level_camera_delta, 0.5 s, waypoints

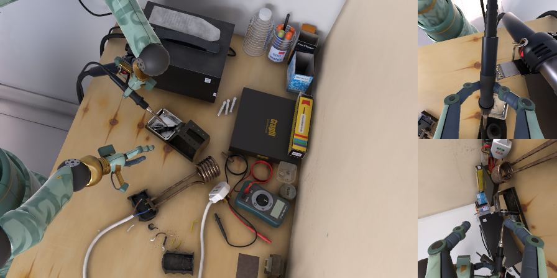R -6 971 489, 82 29 49, -32 95 -2, 42, tips 0 -27 96, 0 26 97. L -55 970 654, -30 94 16, 49 1 87, 10, tips 0 11 95, 0 -10 96. Camera 1104, 12 87 48, 99 -14 0

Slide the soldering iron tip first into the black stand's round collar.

R551552550502490502501t500500500i500500500 L511501508503491504490t500474482i500536466
